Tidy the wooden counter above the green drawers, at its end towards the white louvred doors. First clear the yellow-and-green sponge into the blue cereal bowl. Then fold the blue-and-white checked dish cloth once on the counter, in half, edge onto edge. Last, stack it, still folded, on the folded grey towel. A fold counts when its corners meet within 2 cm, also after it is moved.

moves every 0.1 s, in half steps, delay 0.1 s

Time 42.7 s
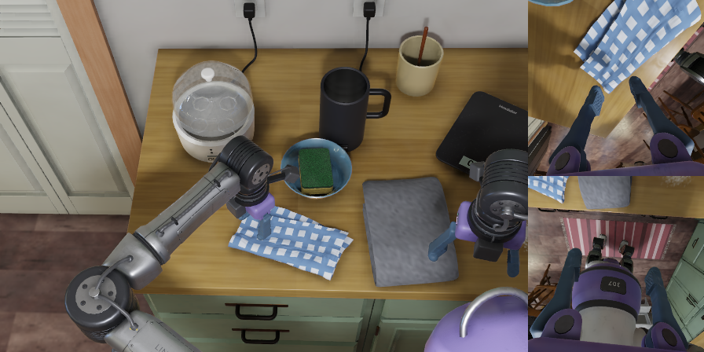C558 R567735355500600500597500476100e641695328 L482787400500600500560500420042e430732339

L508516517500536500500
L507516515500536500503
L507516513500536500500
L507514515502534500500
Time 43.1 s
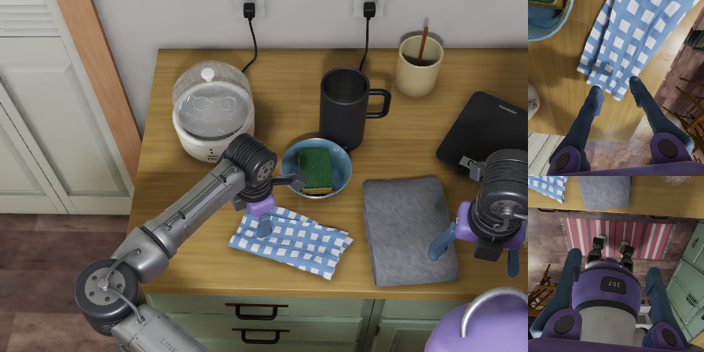C558 R567735355500600500597500476100e641695328 L483791404500600499535499407045e432733342

L508514517502534500500
L507516515500536500500
L507516515500536500500
L505514515500534500500e511500512
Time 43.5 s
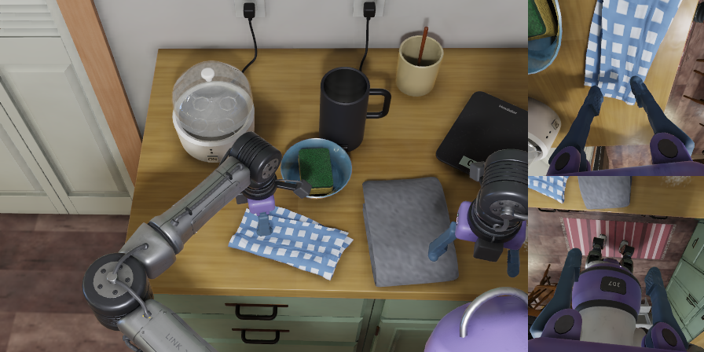C558 R567735355500600500597500476100e641695328 L485794407500600500509500400045e435734345

L507514515500534500500e509498512
L507516515502534500503e511502514
L507518513500534500500e510506510
L507518513500532500500e511504512
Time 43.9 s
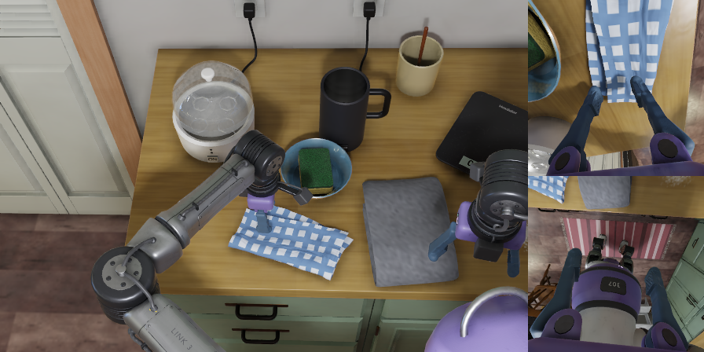C558 R567735355500600500597500476100e641695328 L486797410500600500483500401048e437734347

L504524509500522500500
L501530506502510500496
L500528502
L500520498500500500488
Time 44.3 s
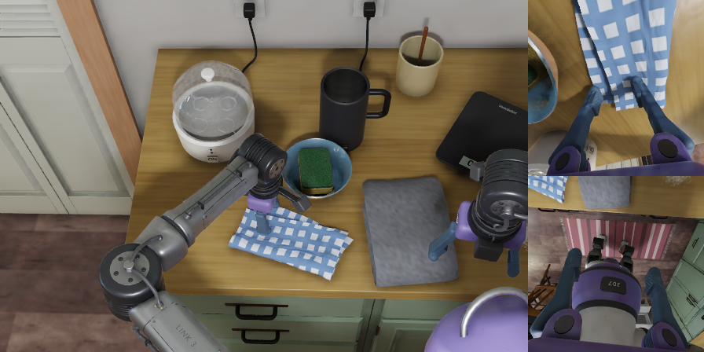C558 R567735355500600500597500476100e641695328 L487803412500600500473500404044e439736349

L499512496
L499504494500500500491
L498500492
L498500490500500500490
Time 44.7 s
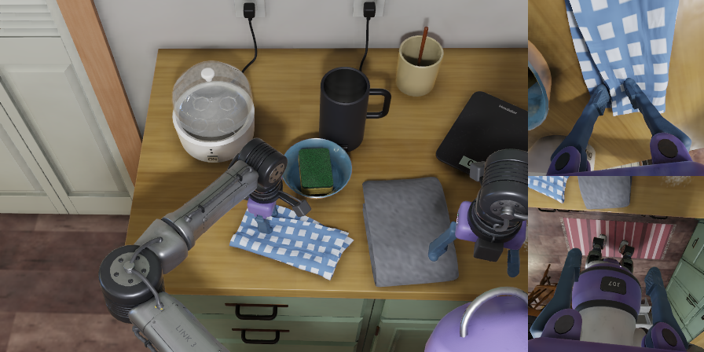C558 R567735355500600500597500476100e641695328 L487805410500600500473500404025e438737348

L498502490
L496502493500500500492
L496502493
L498502490500500500495
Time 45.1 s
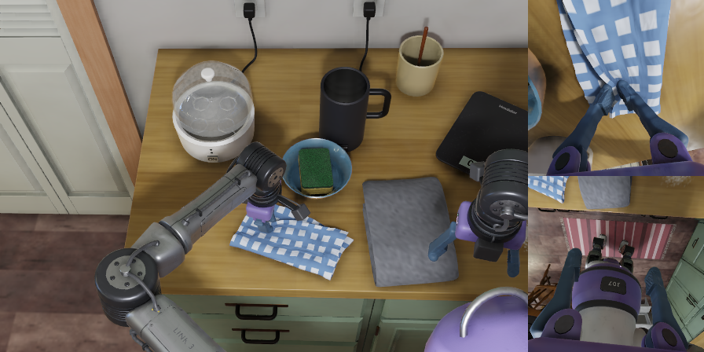C558 R567735355500600500597500476100e641695328 L486805409500600500473500404005e437737347

L498502490
L498502492
L499502494
L499500496
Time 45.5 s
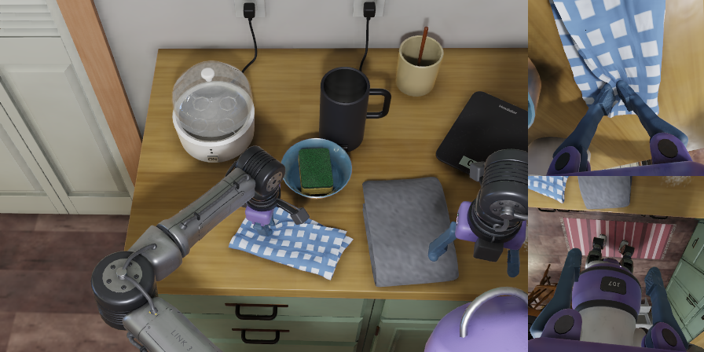C558 R567735355500600500597500476100e641695328 L486805407500600500473500404003e436737346

L500498498
L502494502
L505488505
L507484505
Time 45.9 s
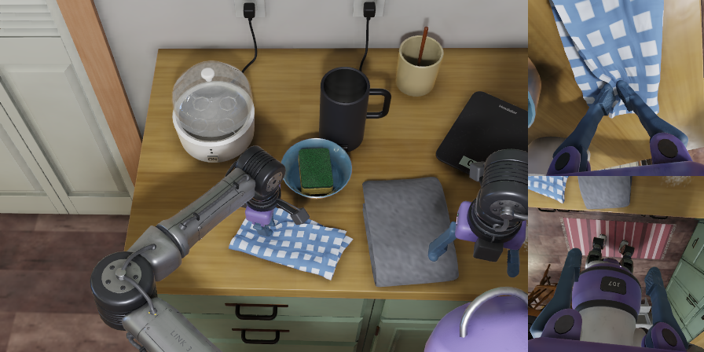C558 R567735355500600500597500476100e641695328 L486804407500600500473500404003e436736346

L505488503
hold
hold
hold
L507500505500508500500
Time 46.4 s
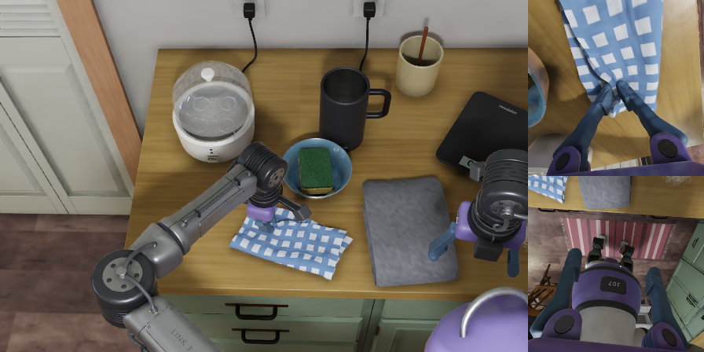C558 R567735355500600500597500476100e641695328 L487802407500600500473500404003e436736346

L512500508500516500513
L517500511500518500500
L515498511502516500539
L508496506502510500500
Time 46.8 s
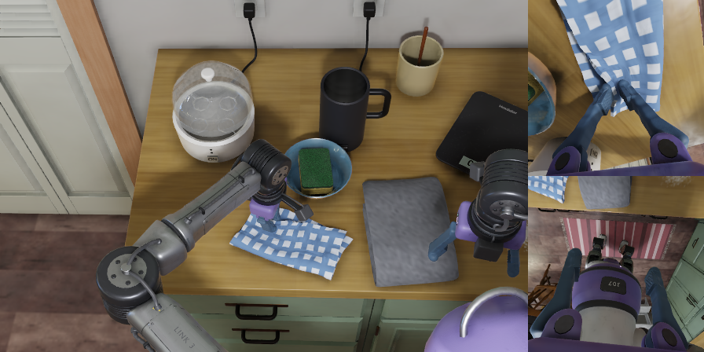C558 R567735355500600500597500476100e641695328 L490802409500600500462500407024e438736349

L502494502500504500500
L502494500
L500492500
L500474500
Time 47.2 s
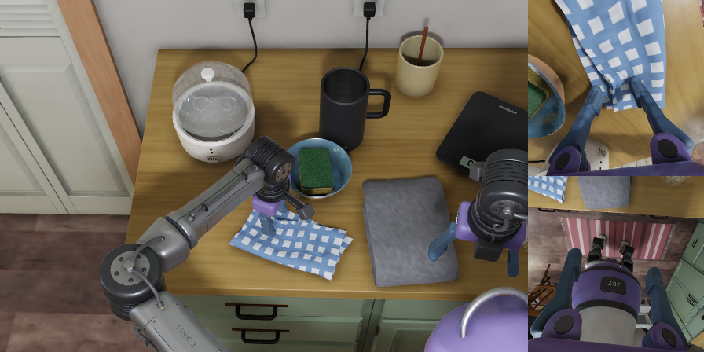C558 R567735355500600500597500476100e641695328 L490801410500600500459500409042e439736349

L500458498500498500504
Re502500500 L503456495500490500500e498480498
L507462494500480500507
L508474490500472500500
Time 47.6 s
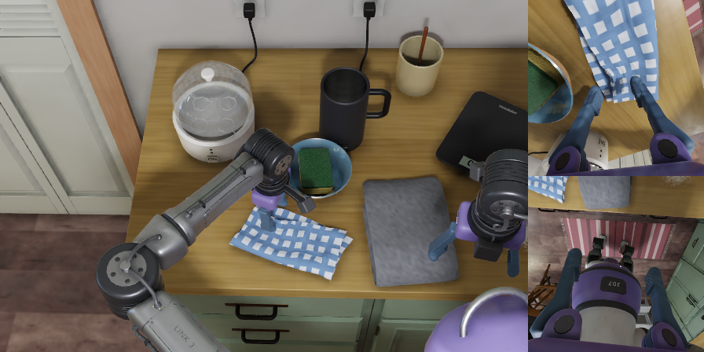C558 R567735355500600500597500476100e641695328 L491793409500600500464500407049e438732348

L508484488500468500504
L508484488500466500500
L510484488500464500503
L510486490500464500500
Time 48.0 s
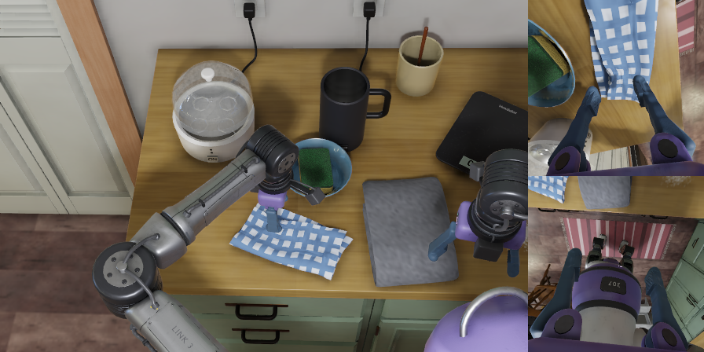C558 R567735355500600500597500476100e641695328 L493789406500600500488500401056e438732348

L510486490498464500504
L510486488498464500500
L510486488500466500500
L508488490500472500500
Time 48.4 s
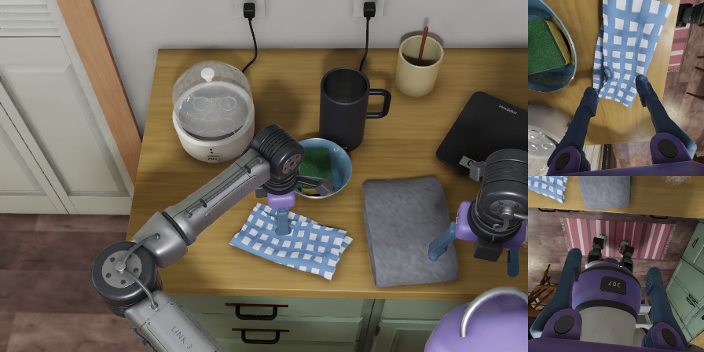C558 R567735355500600500597500476100e641695328 L495785404500600500516500401060e438731348

L505492493500482500500
L503496497500492500500
L500500500
hold
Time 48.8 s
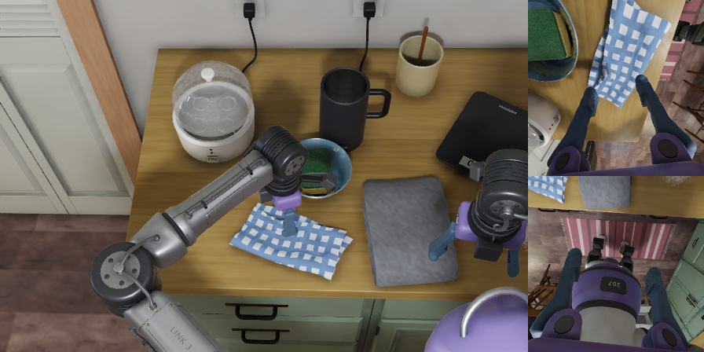C558 R567735355500600500597500476100e641695328 L496784403500600500527500404060e437731348

hold
L500500500
hold
L502500500500498500500
L508504498500492500500e502492502
L514508499500484500500
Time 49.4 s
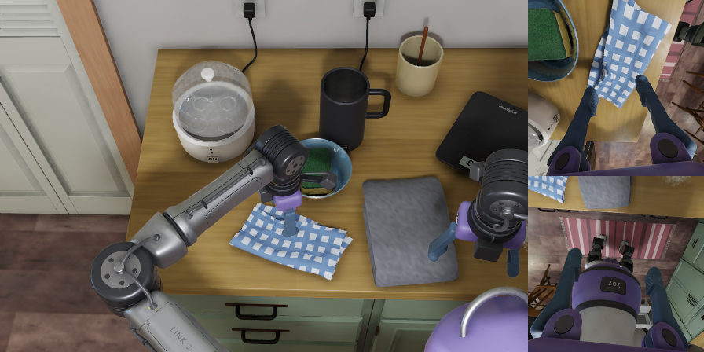C558 R567735355500600500597500476100e641696328 L496784403500600500530500405060e438730348

L522512499500476500500
L530516497500468500495
L532518497500466500500
L532518495500464500500
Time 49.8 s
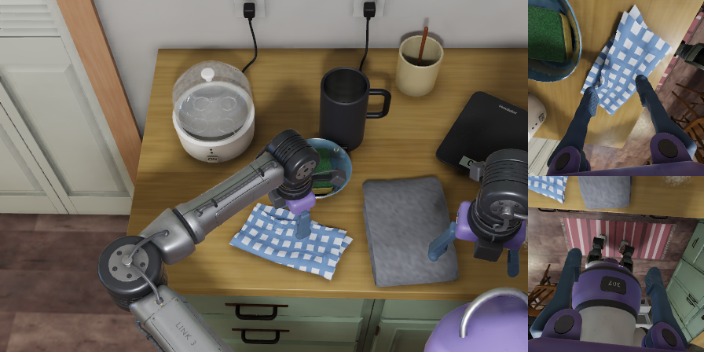C558 R567735355500600500597500476100e641696328 L502788402500600500550500413055e441731351

L534518494500464500500
L534518496500466498500
L532518497500466498500
L532518497500464500495
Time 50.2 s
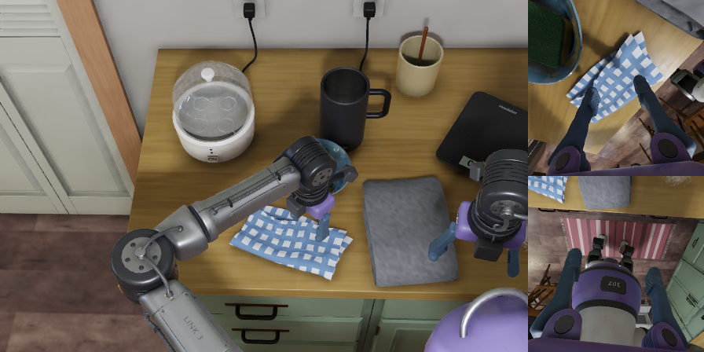C558 R567735355500600500597500476100e641696328 L509792401500600500571500430055e445732354

L532516497500464500500
L532516497500466500500
L532518497500466500500e522502516
L532518497500466500500e522502516
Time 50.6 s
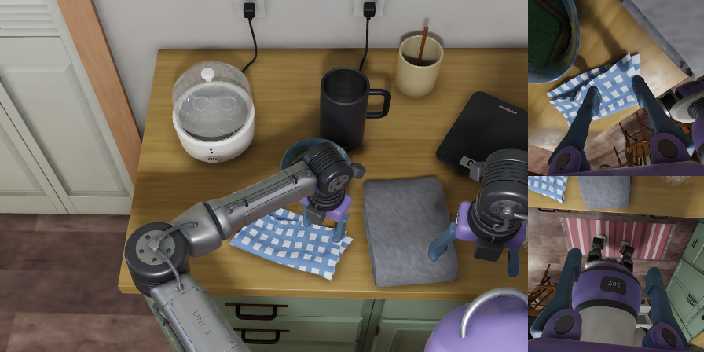C558 R567735355500600500597500476100e641695328 L517795400500600500588500452050e449733358

L530518497500466500500e523502511
L528522498500470500497
L518526498500480500500
L508530498500490500493
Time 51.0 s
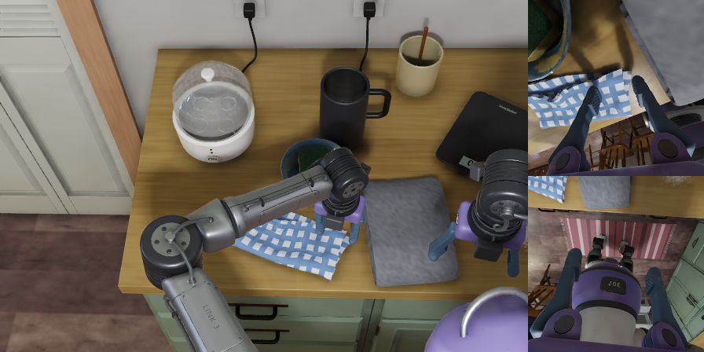C558 R567735355500600500597500476100e641695328 L522800400499600500596500471048e454735360

L502528500
L500520500502500498491
L496510501
L492502502500500500491
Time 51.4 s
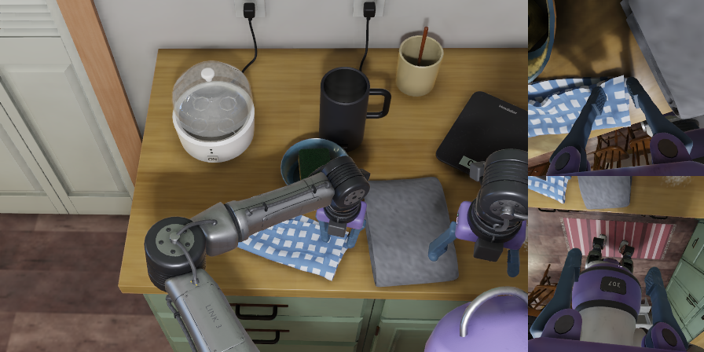C558 R567735355500600500597500476100e641695328 L522805400500600500596500473034e454737360

L490500502
L493502504500500500490
L493502504
L490502502500502500492
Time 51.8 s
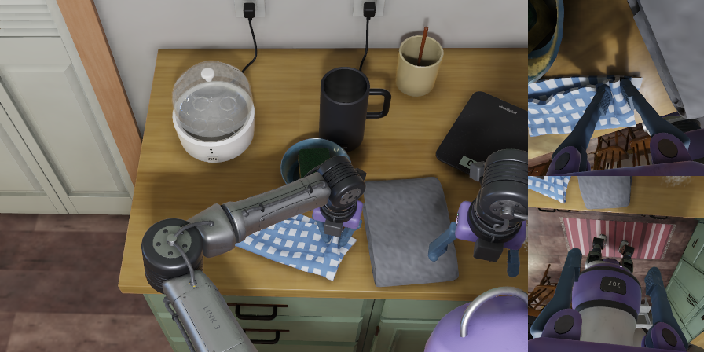C558 R567735355500600500597500476100e641695328 L520805401500600500596500473015e453737360

L490502502
L492502502500500500500
L490502502
L490502502
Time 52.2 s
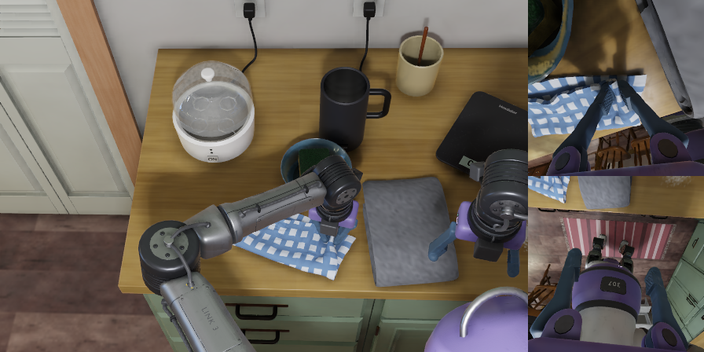C558 R567735355500600500597500476100e641695328 L518805401500600500596500472006e451737359

hold
L496500501
L498496500
L502492498
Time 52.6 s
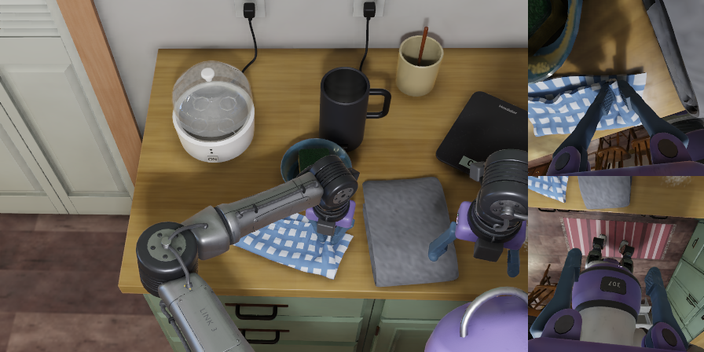C558 R567735355500600500597500476100e641695328 L517805401500600500596500472006e451737358

L505488495
L505486495
L503490497
hold
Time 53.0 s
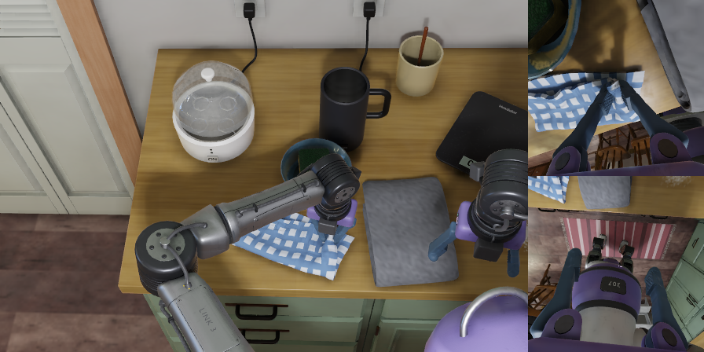C558 R567735355500600500597500476100e641695328 L518802400500600500596500472006e451736358

hold
L505500495500506500500
L510502488500512500512
L513504485500514500500
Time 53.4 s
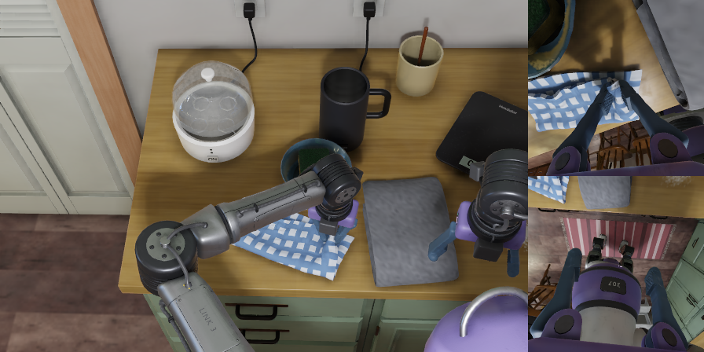C558 R567735355500600500597500476100e641695328 L519803399500600500595500468007e451736359

L511502487500512500535
L508498492500508500500
L505494497
L502494500
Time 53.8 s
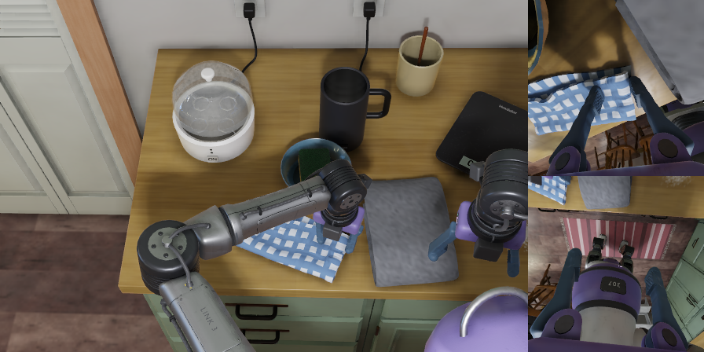C558 R567735355500600500597500476100e641695328 L521802397500600500593500462042e452736359

L500490500500500500504
L498472500
Re500500500 L494450499500498500514e493474495
L473440490500496500500
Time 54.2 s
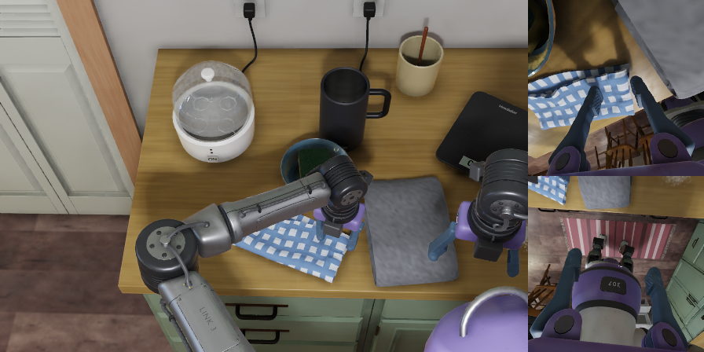C558 R567735355500600500597500476100e641695328 L521796397500600500593500463059e451733358

L453442482500496500500
L449454483498496500500
L458468487498496500500
L478484493
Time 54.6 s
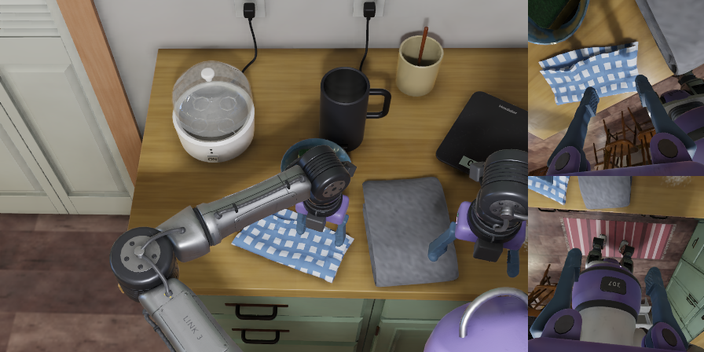C558 R567735355500600500597500476100e641695328 L511786394500600500594500466060e442730352

hold
hold
hold
L510518498500502500500
L523538493500504500500
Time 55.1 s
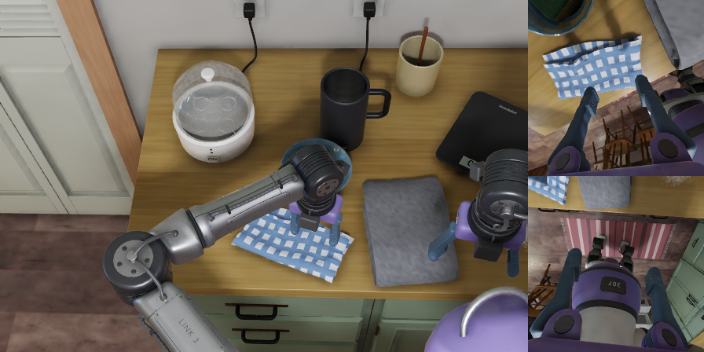C558 R567735355500600500597500476100e641695328 L510785393500600500594500466060e442730352

L536556488500506500500
L542568486500506500500
L533566491500504500500e522518517
L519554494500502500497
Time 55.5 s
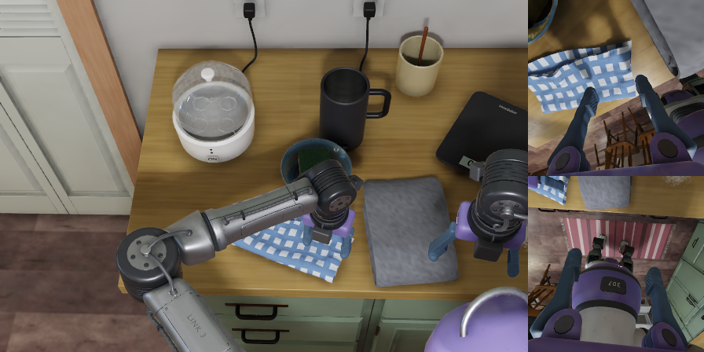C558 R567735355500600500597500476100e641695328 L518798391500600500592500462060e447735356

L507540496502502500500
L502528500502502500485
L496514501
L494512501498500498489
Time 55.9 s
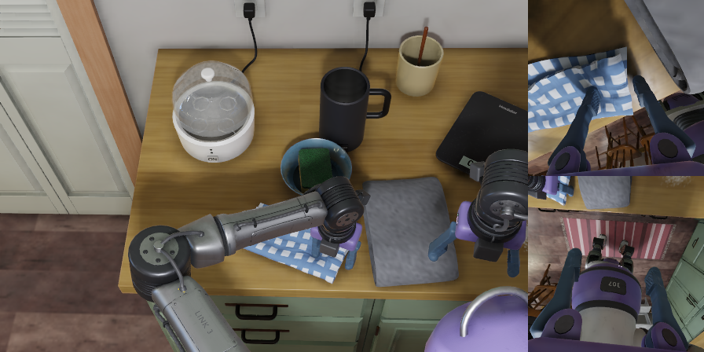C558 R567735355500600500597500476100e641695328 L519805390499600501592501461045e448737357

L490512502
L490510502498500498490
L488510503500500498490
L488510503498500498490
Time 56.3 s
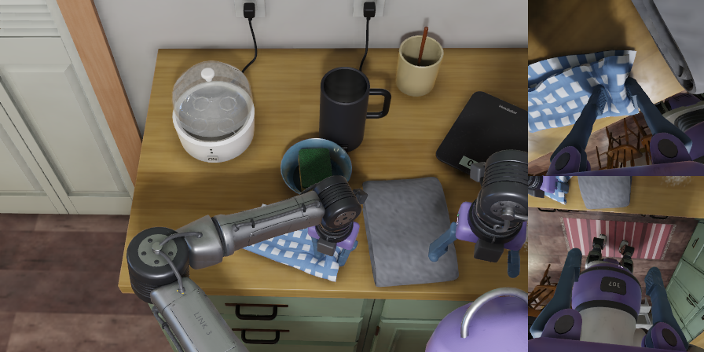C558 R567735355500600500597500476100e641695328 L518806391499600501592501461024e447737356

L487512505498500498490
L489510505498500498492
L487512505500500500493
L486512503
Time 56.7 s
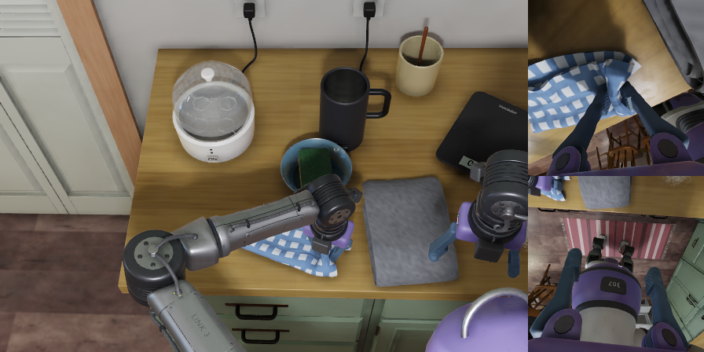C558 R567735355500600500597500476100e641695328 L516806392500600500592500461007e446737355

L486512503
L488512503
L492510502498498500500
L494506501
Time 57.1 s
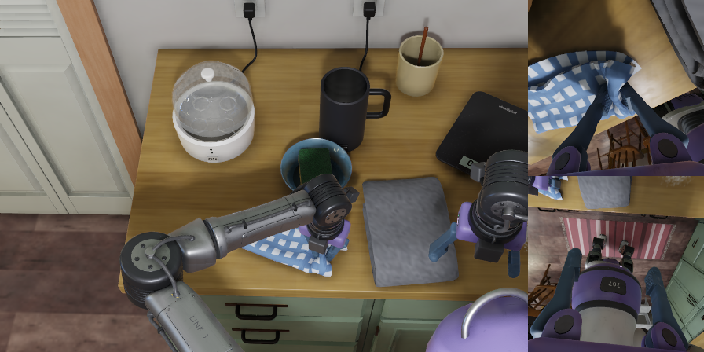C558 R567735355500600500597500476100e641695328 L514806393500600501592500460007e445737354

L502494498
L509480494
L513474493
L511476495
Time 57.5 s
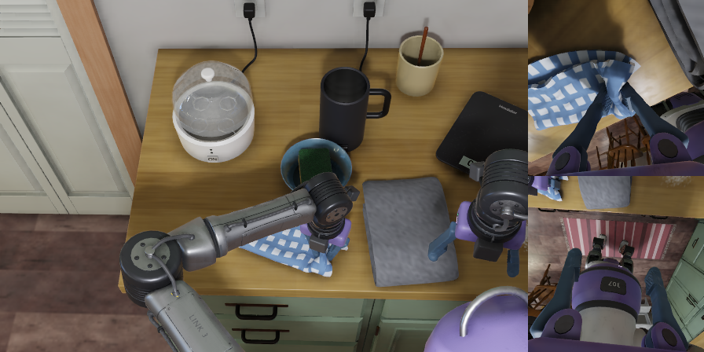C558 R567735355500600500597500476100e641695328 L516803392500600500592500461007e446736355

L505486497
L502496500
hold
hold
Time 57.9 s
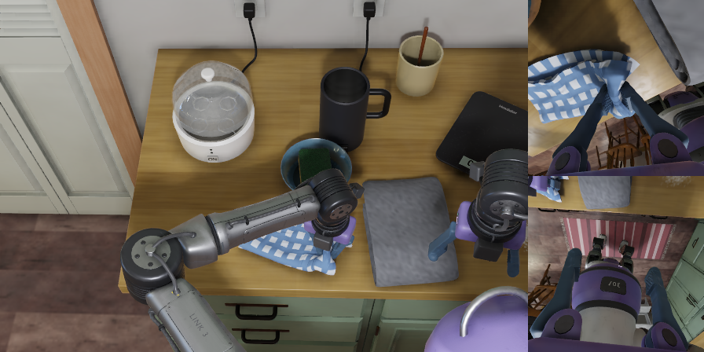C558 R567735355500600500597500476100e641695328 L517801391500600500592500461007e446735355

L509484502500496500500
Re500502500 L516466507500490500500e512482510
L525446511500484500500e517474513
L532434515498478500500e531472520
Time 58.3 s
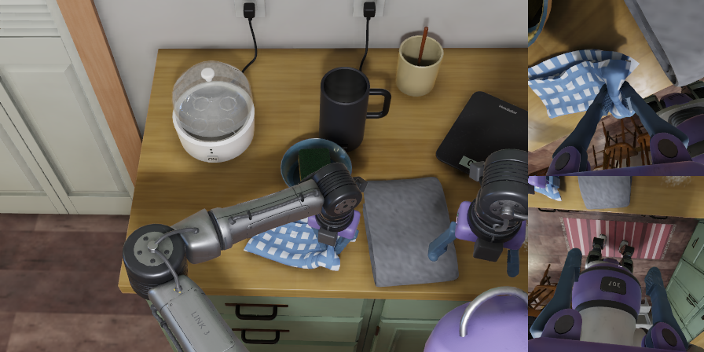C558 R567735355500600500597500476100e641696328 L520794393500600500595500468007e448732357

L545444525500474500500
L557464534500472500500
L567480540500470500500
L572490545500470500500
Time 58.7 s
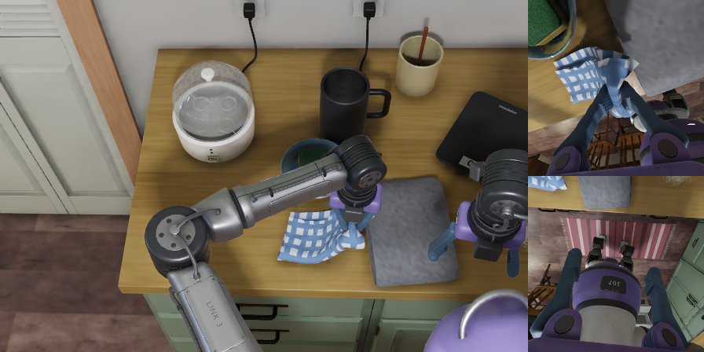C558 R567735355500600500597500476100e641696328 L532785400500600500599500488007e460729364

L574494547500474500500
L575496549500478500500
L573500549502482500500
L573502549502488500500e588494517
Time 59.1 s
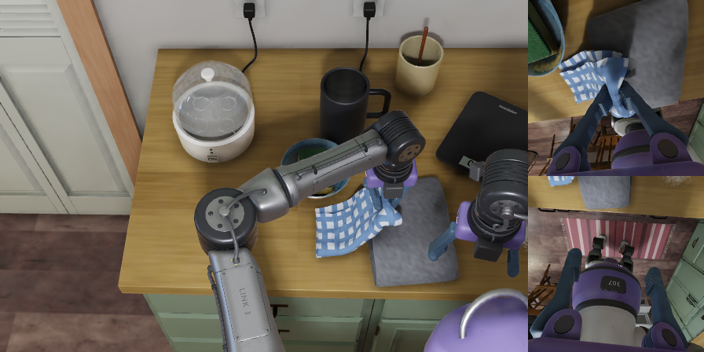C558 R567735355500600500597500476100e641696328 L548784410500600499600500505006e479729370

L569502542502496500500e585494512
L567500532502506500500
L561502515502520500500
L558502503502532500500
